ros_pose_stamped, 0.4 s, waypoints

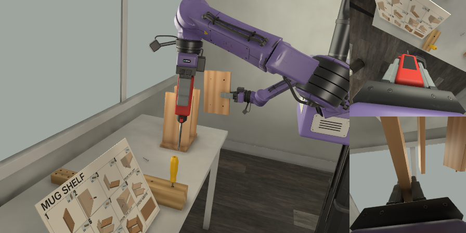R 503 -425 1043, 100 -5 -7, 4 100 -9, 22. L 460 450 1243, 2 0 -100, 28 -96 1, 46. Base. Camera 236 1161 1458, 31 -89 -34, -93 -35 7
right_pose: {position: {x: 0.5029, y: -0.4254, z: 1.0429}, orientation: {x: -0.013, y: 0.733, z: -0.046, w: 0.679}}
right_gripper: {position: 0.0221}
left_pose: {position: {x: 0.4603, y: 0.4502, z: 1.2432}, orientation: {x: 0.990, y: 0.140, z: 0.010, w: 0.003}}
left_gripper: {position: 0.0460}
base: {forward: 0.0000, left: 0.0000, turn_left: 0.000}

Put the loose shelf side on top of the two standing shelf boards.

right_pose: {position: {x: 0.5640, y: -0.3886, z: 1.1161}, orientation: {x: -0.175, y: 0.705, z: -0.218, w: 0.651}}
right_gripper: {position: 0.0000}
left_pose: {position: {x: 0.4597, y: 0.4505, z: 1.2443}, orientation: {x: 0.990, y: 0.140, z: 0.010, w: 0.003}}
left_gripper: {position: 0.0360}
base: {forward: -0.0002, left: 0.0000, turn_left: 0.000}
